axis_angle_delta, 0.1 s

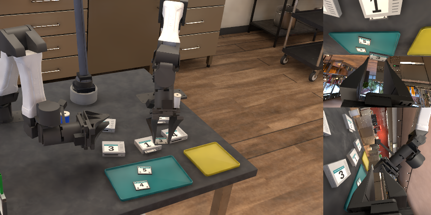R 338 -41 123, 8 100 2, 0 -2 100, 24. L 445 100 92, 55 -16 -82, 28 96 0, 42. Camera 1404 -461 857, -75 43 -51, 44 89 11

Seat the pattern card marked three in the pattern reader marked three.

right position: 0.4 0.8 0.2; rotation: 0.12 -0.22 -0.97 0.4; gripper: 2.4
left position: -1.8 0.2 1.1; rotation: -0.01 -0.01 -1.00 12.5; gripper: 3.9
